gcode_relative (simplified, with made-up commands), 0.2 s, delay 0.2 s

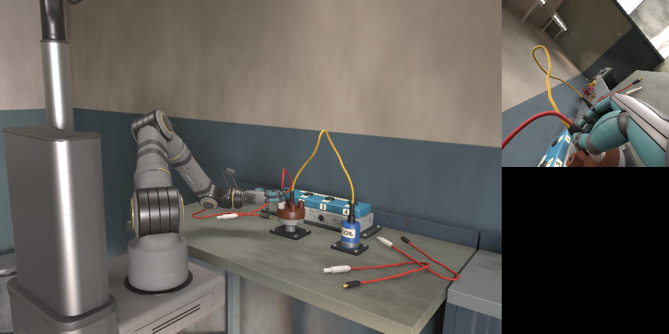R 543 20 132, 94 -35 0, -35 -94 1, 8, tips 14 31 104, 17 52 104, 4 51 104. Base. Camera -480 -706 463, 76 62 -19, 64 -77 1

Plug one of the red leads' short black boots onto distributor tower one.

G91 G1 X0.0 Y0.0 Z0.0 A0.0 B0.0 C0.0 S0.0
